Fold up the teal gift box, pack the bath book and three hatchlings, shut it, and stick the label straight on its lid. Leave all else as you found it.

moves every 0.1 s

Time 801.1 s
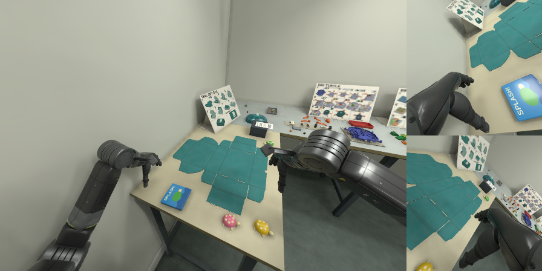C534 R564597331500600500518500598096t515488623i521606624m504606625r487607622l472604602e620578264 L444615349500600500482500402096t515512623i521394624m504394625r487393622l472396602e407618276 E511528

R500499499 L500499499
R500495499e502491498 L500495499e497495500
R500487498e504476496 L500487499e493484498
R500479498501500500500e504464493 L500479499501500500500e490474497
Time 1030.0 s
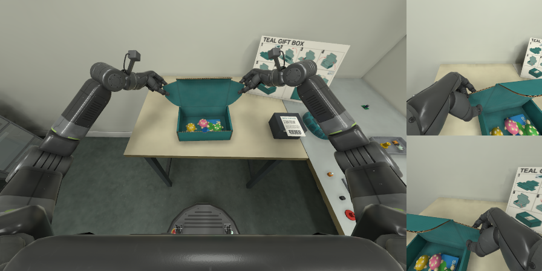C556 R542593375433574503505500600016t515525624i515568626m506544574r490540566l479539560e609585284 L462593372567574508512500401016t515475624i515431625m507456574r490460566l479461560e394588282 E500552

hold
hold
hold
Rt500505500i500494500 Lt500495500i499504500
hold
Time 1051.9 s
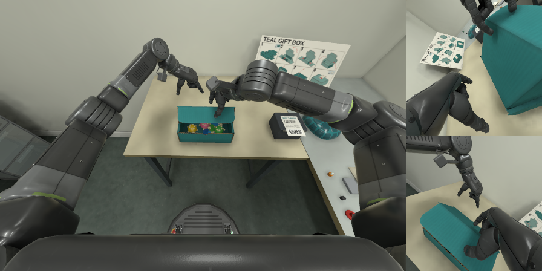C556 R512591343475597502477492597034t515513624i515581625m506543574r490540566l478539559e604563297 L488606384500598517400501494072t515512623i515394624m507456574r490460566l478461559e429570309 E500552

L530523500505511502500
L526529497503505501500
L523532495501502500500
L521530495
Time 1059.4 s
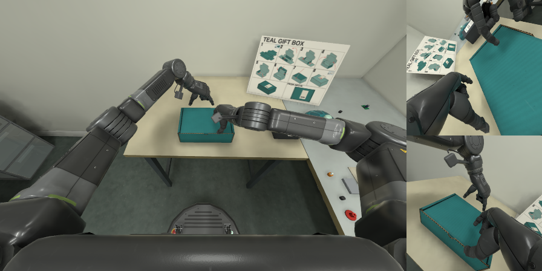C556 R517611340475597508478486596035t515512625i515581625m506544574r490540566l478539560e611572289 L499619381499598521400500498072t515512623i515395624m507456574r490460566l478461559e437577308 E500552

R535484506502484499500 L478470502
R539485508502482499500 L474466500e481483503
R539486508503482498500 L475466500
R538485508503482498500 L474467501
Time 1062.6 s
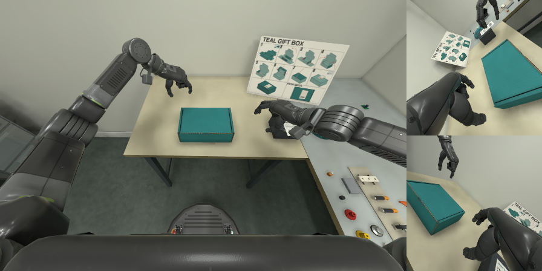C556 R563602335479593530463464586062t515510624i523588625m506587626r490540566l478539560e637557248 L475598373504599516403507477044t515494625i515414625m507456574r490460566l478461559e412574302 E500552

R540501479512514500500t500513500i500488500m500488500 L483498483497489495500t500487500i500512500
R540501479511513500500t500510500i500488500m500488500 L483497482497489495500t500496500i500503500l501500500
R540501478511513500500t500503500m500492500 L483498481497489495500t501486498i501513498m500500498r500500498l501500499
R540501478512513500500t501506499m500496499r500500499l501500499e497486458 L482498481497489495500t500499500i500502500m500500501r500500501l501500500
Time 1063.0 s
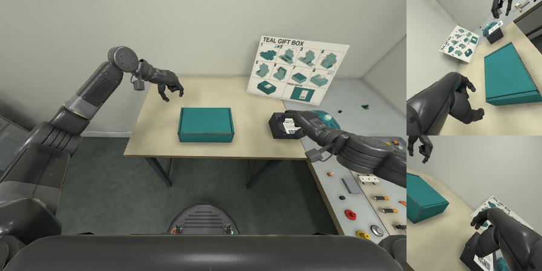C556 R581603327487587548480451584038t515521625i523574625m506574626r490540566l478539560e639548228 L469598366508599513409513462024t516481624i516428624m507456573r490460565l479461559e401578294 E500552

R539500479512513500500t500499500m500498500r499500500l501500500e495495458 L483497482497489495500t499498500r500500501l500500501
R540500480512514500500t500503499i500497499m500497499r499500500e493499459 L483498482497489495500t499502501i499496501e476500480
R540501480512514501500t501514497i499491499m500491498r500500498l500500498e492501463 L483498482496489495500
R537501481511512501500t500501500i500499500m500499500r501500500l500499500 L483498483497490496500
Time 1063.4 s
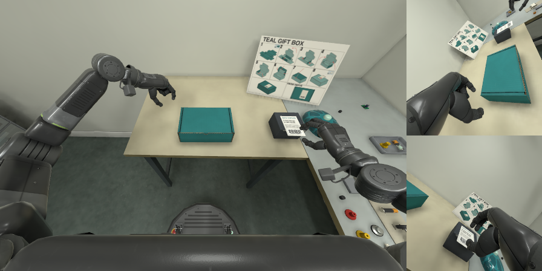C556 R598603319497577563496436577023t516530623i523568625m506568624r490540565l479539559e637547211 L462596359513599511417517447027t515483625i515424625m507456575r490460566l479461560e391578286 E500552

R523500487507508500500t500509498i500496499m500496499r500500499l500500499 L489498489498493497500
R508499495t499493502i501502501m500503502r500500501l500500501
Rm500502501
hold
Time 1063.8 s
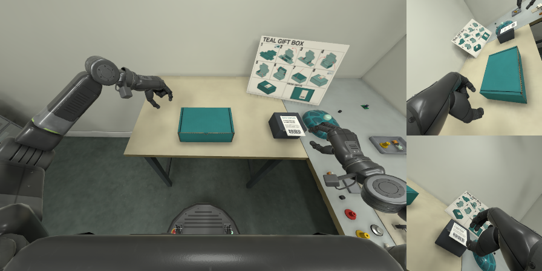C556 R602603317500575567500433575031t515525624i524570626m506570625r490540566l478539559e635547206 L461596357514598510420518443027t515482625i515424625m507456575r490460566l479461560e388578283 E500552

hold
Rt500499500
R499499500
R500499502 L499500501
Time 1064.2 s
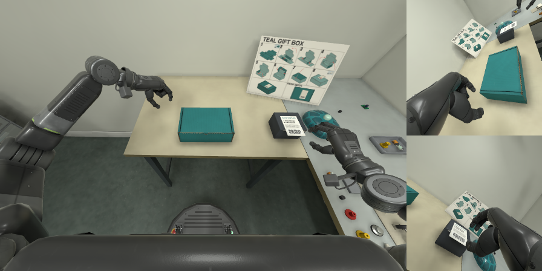C556 R602603317500575567499433575032t515523625i524570626m506570625r490540566l478539559e635547206 L461596357514598510420518443027t515482625i515424625m507456575r490460566l479461560e388578283 E500552

L499501501
hold
L499500500
R499499500501500500500
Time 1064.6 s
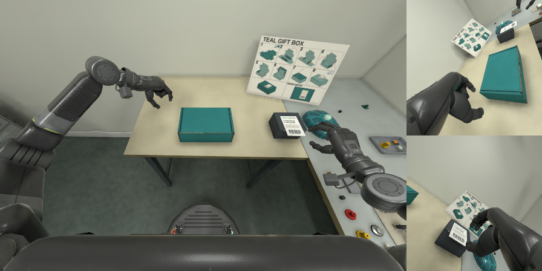C556 R602603318500575567499433575032t515523625i524570626m506570625r490540566l478539559e635547206 L460597357514598510420518443027t515482625i515424625m507456575r490460566l479461560e388578283 E500552

hold
R500508503504501500500t500502500i500498500m500498500
R501522507511501500500
R501533510517501499500e512514551
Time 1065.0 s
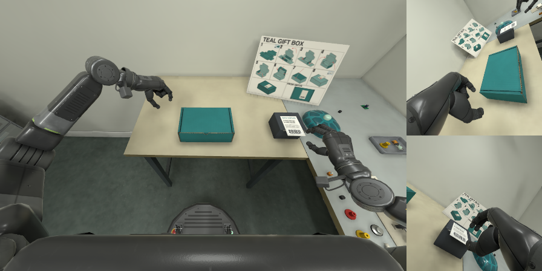C556 R603608320501567574500426567029t515525625i524569626m506569625r490540566l478539559e637550211 L460596357514598510420518443027t515482625i515424625m507456575r490460566l479461560e388578283 E500552

R500536512519501499500e511513571
R498532514516500500500e505516572
R498522519511500500500e498518556
R499512521506501500500e497514535
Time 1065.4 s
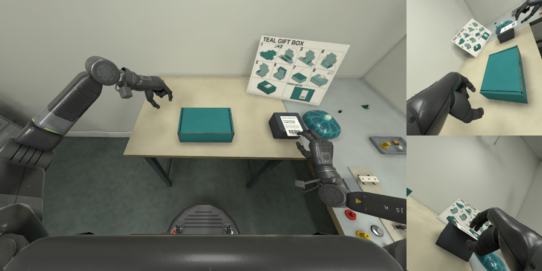C556 R602619327501551586500414551028t515525625i524568626m506569625r490540566l478539559e639556237 L460597357514598510420517443027t515482625i515424625m507456575r490460566l479461560e388578282 E500552

R500506520e497510521
R500501517e498506511
R500499515
R500499510
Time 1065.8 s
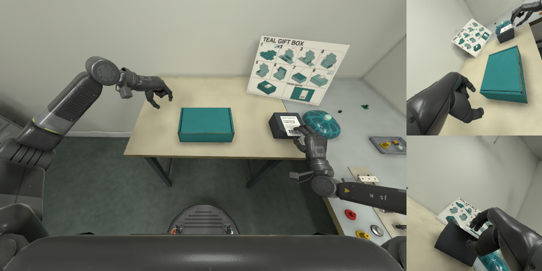C556 R603620334502550587501413550028t515525625i524568626m506569625r490540566l478539559e638559243 L460597357514598510420517443027t515482625i515424625m507456575r490460566l479461560e388578282 E500552

hold
R499498501
hold
hold
R500499500t500503500i500496500m500497500
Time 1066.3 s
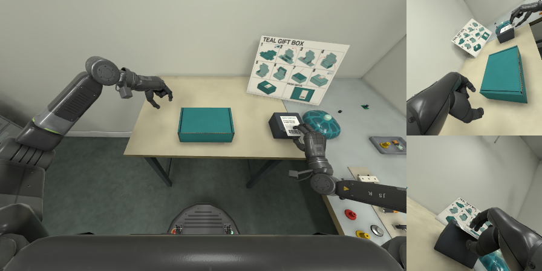C556 R603620335502550586501414550028t515525625i524568626m506568625r490540566l478539559e638560244 L460597357514598510420517443027t515482625i515424625m507456575r490460566l479461560e388578282 E500552

Rt500505500i500494500m500495500
Rt500505500i500494500m500495500
Rt500505500i500494500m500495500
Rt500505500i500494500m500495500
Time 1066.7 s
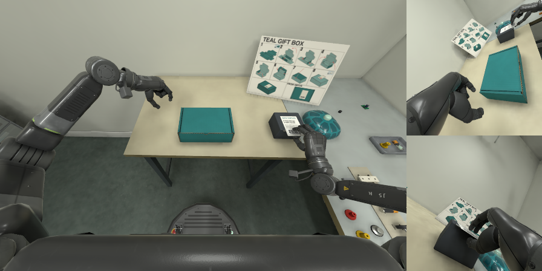C556 R603620335502550586501414550015t515531625i524560626m506562625r490540566l478539559e638560244 L460597357514598510420517443027t515482625i515424625m507456575r490460566l479461560e388578282 E500552

Rt500505500i500493500m500495500
Rt500505500i500493500m500495500
Rt500505500i500493500m500495500
Rt500505500i500498499m500495500
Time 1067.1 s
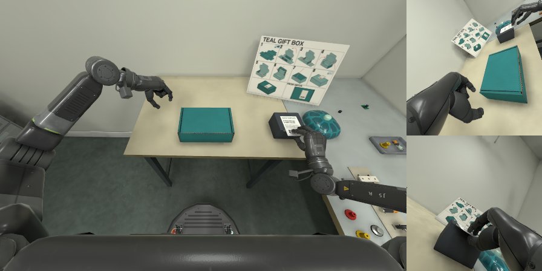C556 R603620335502550587501413550004t515536625i525554627m506555626r490540566l478539559e638560244 L460597357514598510420518443027t515482625i515424625m507456575r490460566l479461560e388578282 E500552

Rt500506500m500494500
Rt500505498i498493498m500498499
Rt501512495i497489497m499494496r500500498l501500498
Rt502518492i496486495m499490494r500500497
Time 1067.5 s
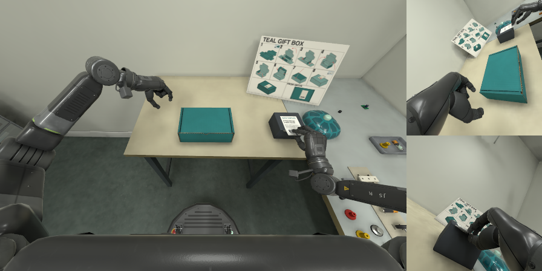C556 R603620335502550587501413550000t515540624i524553626m506554625r490540565l479539558e638560244 L460597357514598510420518443027t515482625i515424625m507456575r490460566l479461560e388578283 E500552

Rt503520491i496485494m499490494r500500497l501500497
Rt503519492r500500497
Rr500500497l501500497
Rr500500497
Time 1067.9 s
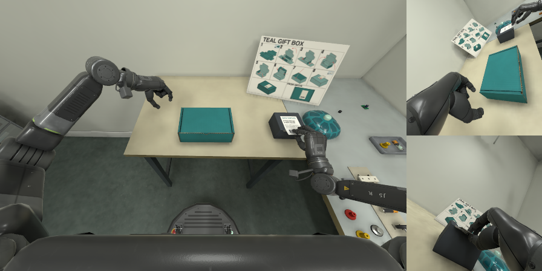C556 R603619335502549587501413549000t515541623i524552626m506553624r490540561l479539555e638559244 L460597357514598510420518443027t515482625i515424625m507456575r490460566l479461560e388578283 E500552

Rr500500497l500500498
Rr500501497l500500498
hold
R499500499
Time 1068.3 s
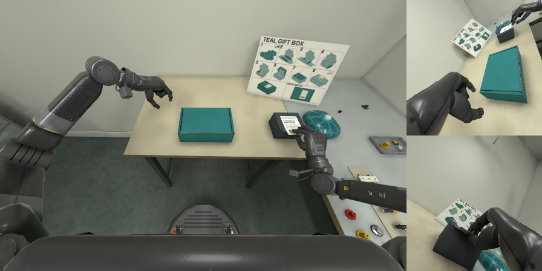C556 R603619335502549587501413549000t515541623i524552626m506553624r491541558l479539553e638560244 L460597357514598510420518443027t515482625i515424625m507456575r490460566l479461560e388578283 E500552

R499497499t502518493r499501499l500501499
R499492498
R499487496
R500482493m499493497r500501499l500501499
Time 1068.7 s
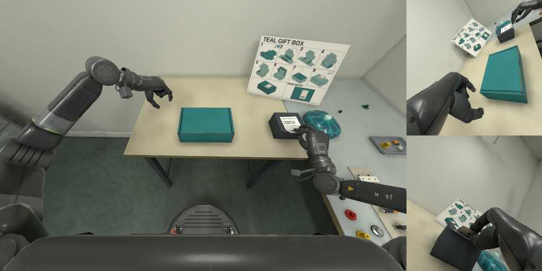C556 R603616334502550586501414550000t514541624i523551626m506552624r490541557l479540552e639558241 L460597357514598510420517443027t515482625i515424625m507456575r490460566l479461560e388578282 E500552

R500477492
R499473492
R499469491i497489495m500491495r500501499l500501499
R498466489
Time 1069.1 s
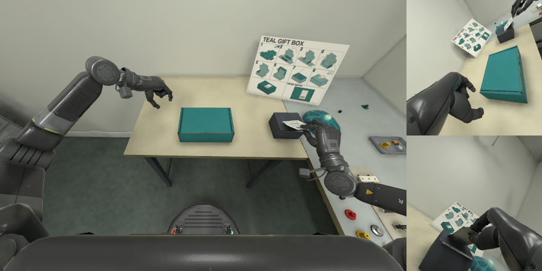C556 R603605331502550586501414550000t514541623i523550626m505553625r490542556l478542551e639553231 L460597357514598510420517443027t515482625i515424625m507456575r490460566l479461560e388578282 E500552

R497462488
R487466493
R471475500
R456487508
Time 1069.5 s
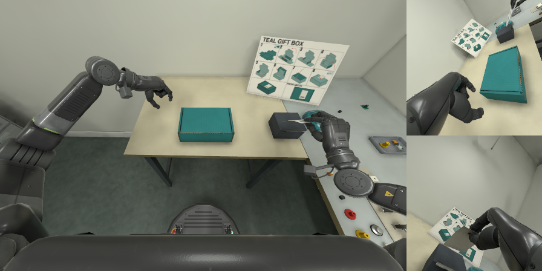C556 R595593329502550586501414550000t514541623i523550626m506553624r490543556l478542550e639550224 L460597357514598510420518443027t515482625i515424625m507456575r490460566l479461560e388578283 E500552

R449494512
R448498514
R448499514500499500500
R448500513e487519563
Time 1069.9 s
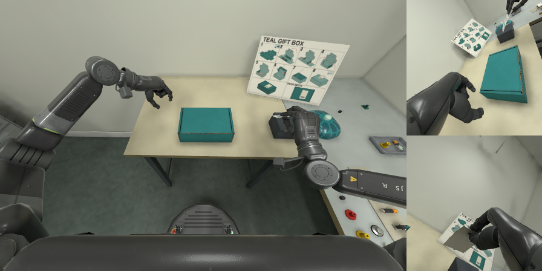C556 R574592334501550586500414550000t514541623i523550625m506553624r490543556l478542550e638557244 L460597357514598510420517443027t515482625i515424625m507456575r490460566l479461560e388578282 E500552

R448499512
R448498513
R448499513
R448499513e464520557
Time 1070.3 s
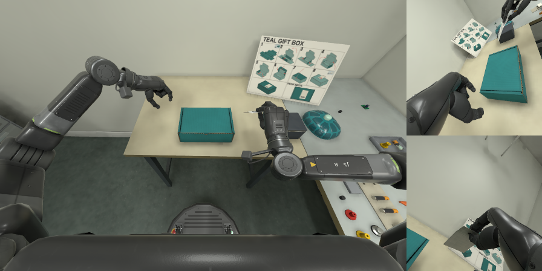C556 R552592340501550586500414550000t514541623i523550625m506553624r490543556l478542550e629566269 L460597357514598510420517443027t515482625i515424625m507456575r490460566l479461560e388578282 E500552

R449499512e460517553
R449498512e457516548
R449499512e455515542
R448498512500499500500e452514537
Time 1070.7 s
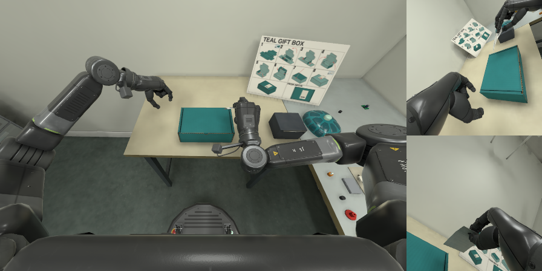C556 R531592345501550586500414550000t514541623i523550625m506553624r490543556l478542550e611573289 L461597357514598510420517443027t515482625i515424625m507456575r490460566l479461560e388578282 E500552

R449498512e452512532
R449498512e451511528
R449498512e450509524
R460499508e461506516
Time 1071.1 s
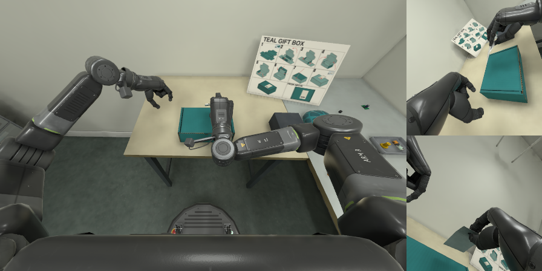C556 R510592350501551586500414551000t514541623i523550625m506553624r490543556l478542550e591577301 L461597357514598510420518443027t515482625i515424625m507456575r490460566l479461560e389578282 E500552

R480499504e480503507
hold
hold
R502499498
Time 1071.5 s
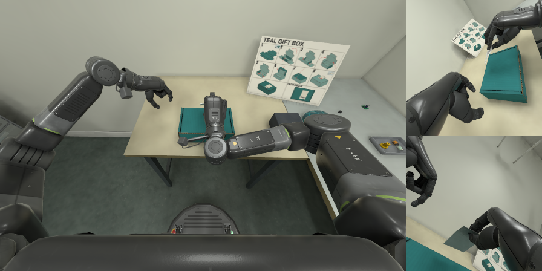C556 R508592351501550586500414550000t514541623i523550625m506553624r490543556l478542550e586578303 L461597357514598510420518443027t515482625i515424625m507456575r490460566l479461560e389578282 E500552

hold
hold
hold
R501499498
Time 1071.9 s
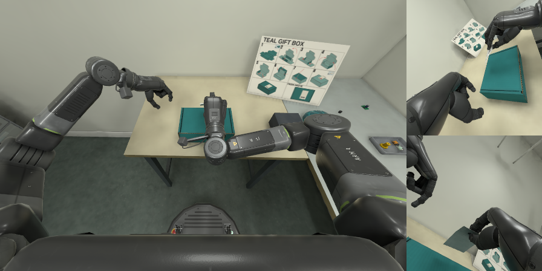C556 R508592351500550586500414550000t514541623i523550625m506553624r490543556l478542550e586578303 L461597357514598510420518443027t515482625i515424625m507456575r490460566l479461560e389578282 E500552

hold
hold
hold
R502506499501502502500
R502513498501504503500
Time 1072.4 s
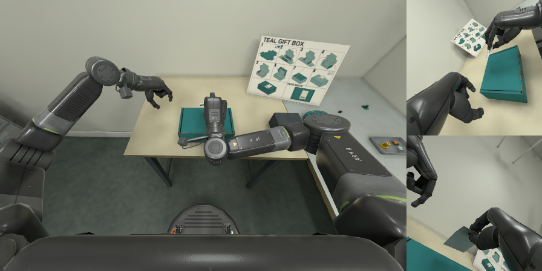C556 R508593351501550587501413550000t514541623i523550626m506553624r490543556l478542550e586579303 L461597357514598510420518443027t515482625i515424625m507456575r490460566l479461560e389578282 E500552

R501517498500505504500
R501515498500506504500
R501512498500504503500e494519493
R501508498e499516493
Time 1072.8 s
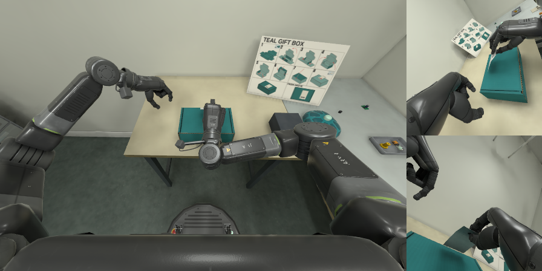C556 R508599350504550586509414550000t514541623i523550625m506553624r490543556l478542550e582586301 L461597357514598510420518443027t515482625i515424625m507456575r490460566l479461560e389578282 E500552

R502507499
R501506499
R501508496
R500510493e501512492
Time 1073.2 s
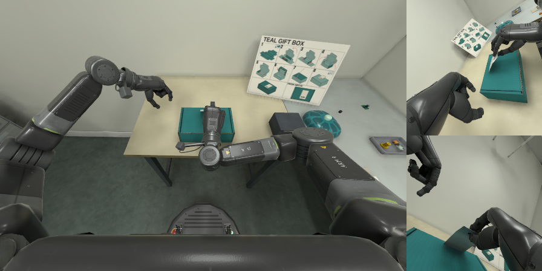C556 R508602350504550586509414550000t514541623i523550625m506553624r490543556l478542550e582589299 L461597357514598510420518443027t515482625i515424625m507456575r490460566l479461560e389578282 E500552

R501510492e501516490
R501510492e501515490
R501511493e501514491
R501510493e500513491
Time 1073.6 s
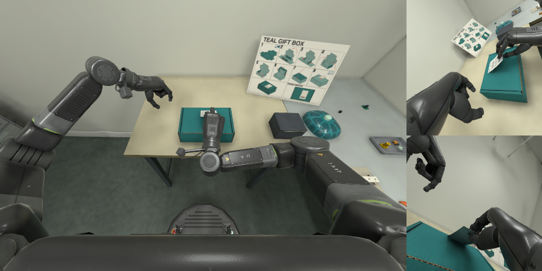C556 R508607347504550586509414550000t514541623i523550625m506553624r490543556l478542550e583595295 L461597357514598510420518443027t515482625i515424625m507456575r490460566l479461560e389578282 E500552

R501511493t503517493i498490496e501513490
R501511493e501512490
R501511494
R501510494
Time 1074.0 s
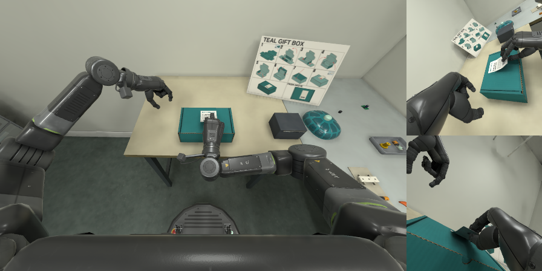C556 R508612344504550586509414550000t514541624i525550626m506553624r490543556l478542550e583600292 L461597357514598510420518443027t515482625i515424625m507456575r490460566l479461560e389578282 E500552

R501506496
hold
hold
R501499499
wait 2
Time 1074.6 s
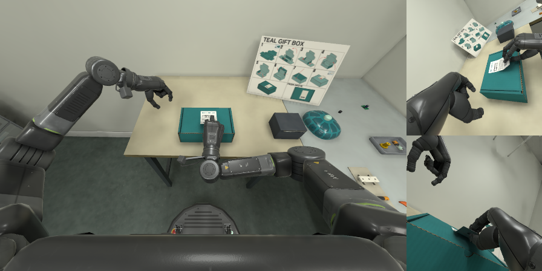C556 R508614344504550586509414550000t514541624i525550626m506553624r490543556l478542550e583601291 L461597357514598510420518443027t515482625i515424625m507456575r490460566l479461560e389578282 E500552

R502499500
hold
hold
R501499499
hold
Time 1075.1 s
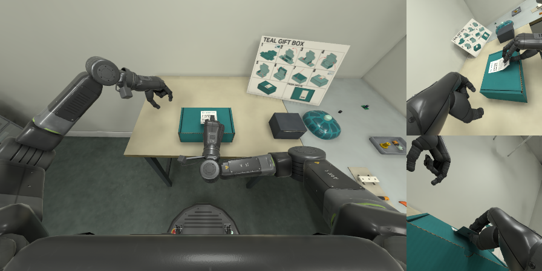C556 R508614344504550586509414550000t514541624i525550626m506553625r490543556l478542550e583601291 L461597357514598510420518443027t515482625i515424625m507456575r490460566l479461560e389578282 E500552

L504499499500501501500
L518502501500505502500
L535506504500509504500
L545508505501511505500
